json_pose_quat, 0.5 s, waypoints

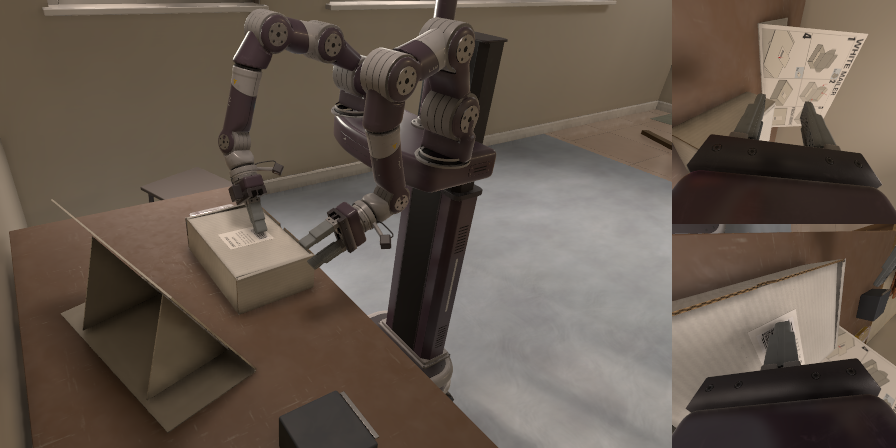R 444 -4 106, -1 62 -79, -4 79 62, 0. L 429 221 161, 93 4 -37, 37 1 93, 50. Base. Camera 859 954 725, -48 -72 -50, -85 53 5
{"right": {"position": [0.444, -0.004, 0.106], "rotation": [0.001, -0.019, 0.945, 0.326], "gripper": 0.000}, "left": {"position": [0.429, 0.221, 0.161], "rotation": [0.389, 0.573, 0.597, 0.406], "gripper": 0.050}, "base": [0.000, 0.000, 0.000]}

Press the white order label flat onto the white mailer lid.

{"right": {"position": [0.444, -0.004, 0.100], "rotation": [0.000, -0.020, 0.945, 0.326]}, "left": {"position": [0.430, 0.220, 0.160]}}
